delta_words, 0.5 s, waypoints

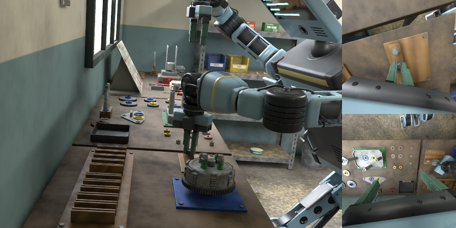R 101 73 1441, 0 100 0, 27 0 -96, 110. L 91 395 1165, 0 100 2, 91 1 -41, 12. Base. Camera 434, 2 24 97, 100 -8 0

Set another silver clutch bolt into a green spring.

R right 0 L right 4 up 86 near 48 ccw 20 close 12 B500500500
